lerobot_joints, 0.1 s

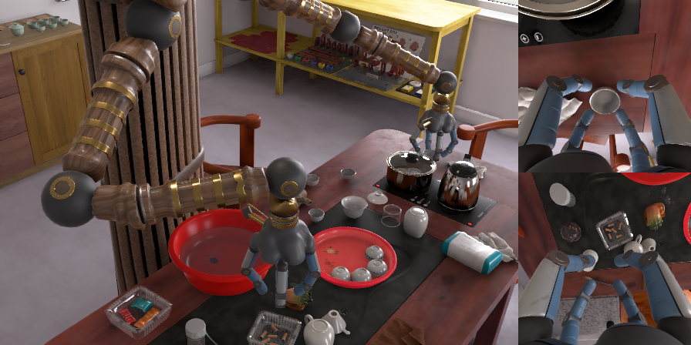R joints 90 59 -100 122 59 -98 10, 493 -430 230, 0 0 -100, 92 39 0, 56, tips 0 -37 179, 38 0 179, 0 38 179, -38 0 179. L joints 63 63 -99 45 77 -65 9, 649 701 32, 0 0 -100, -92 -39 0, 70, tips 0 45 179, 45 0 179, 0 -45 179, -45 0 179. Torso joints 480. Base. Camera 832 -1325 1108, -34 78 -52, 91 41 2
{"right_j1.pos": 89.7, "right_j2.pos": 59.4, "right_j3.pos": -99.7, "right_j4.pos": 122.1, "right_j5.pos": 59.0, "right_j6.pos": -98.4, "right_j7.pos": 10.0, "right_grip.pos": 29, "right_thumb_x.pos": 0.0, "right_thumb_y.pos": -37.4, "right_thumb_z.pos": 178.7, "right_index_x.pos": 37.9, "right_index_y.pos": 0.2, "right_index_z.pos": 178.6, "right_middle_x.pos": 0.0, "right_middle_y.pos": 38.1, "right_middle_z.pos": 178.8, "right_ring_x.pos": -38.2, "right_ring_y.pos": -0.4, "right_ring_z.pos": 178.8, "left_j1.pos": 63.4, "left_j2.pos": 63.3, "left_j3.pos": -99.4, "left_j4.pos": 44.9, "left_j5.pos": 76.6, "left_j6.pos": -65.1, "left_j7.pos": 9.5, "left_grip.pos": 36, "left_thumb_x.pos": 0.0, "left_thumb_y.pos": 44.6, "left_thumb_z.pos": 178.9, "left_index_x.pos": 45.0, "left_index_y.pos": 0.3, "left_index_z.pos": 178.6, "left_middle_x.pos": -0.4, "left_middle_y.pos": -44.9, "left_middle_z.pos": 178.6, "left_ring_x.pos": -45.4, "left_ring_y.pos": 0.0, "left_ring_z.pos": 179.3, "t1.pos": 479.8, "forward.pos": 0.0, "left.pos": 0.0, "turn_left.pos": 0.0}

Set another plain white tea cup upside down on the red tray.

{"right_j1.pos": 89.7, "right_j2.pos": 59.4, "right_j3.pos": -99.7, "right_j4.pos": 122.1, "right_j5.pos": 59.0, "right_j6.pos": -98.3, "right_j7.pos": 10.0, "right_grip.pos": 29, "right_thumb_x.pos": 0.0, "right_thumb_y.pos": -37.4, "right_thumb_z.pos": 178.8, "right_index_x.pos": 37.5, "right_index_y.pos": 0.3, "right_index_z.pos": 178.9, "right_middle_x.pos": -0.4, "right_middle_y.pos": 37.7, "right_middle_z.pos": 179.0, "right_ring_x.pos": -38.3, "right_ring_y.pos": -0.5, "right_ring_z.pos": 178.7, "left_j1.pos": 63.0, "left_j2.pos": 62.9, "left_j3.pos": -99.3, "left_j4.pos": 44.1, "left_j5.pos": 76.3, "left_j6.pos": -64.5, "left_j7.pos": 9.2, "left_grip.pos": 36, "left_thumb_x.pos": 0.0, "left_thumb_y.pos": 45.0, "left_thumb_z.pos": 178.9, "left_index_x.pos": 44.9, "left_index_y.pos": 0.3, "left_index_z.pos": 178.7, "left_middle_x.pos": -0.4, "left_middle_y.pos": -44.7, "left_middle_z.pos": 178.6, "left_ring_x.pos": -45.4, "left_ring_y.pos": -0.1, "left_ring_z.pos": 179.3, "t1.pos": 479.9, "forward.pos": 0.0, "left.pos": 0.0, "turn_left.pos": 0.0}
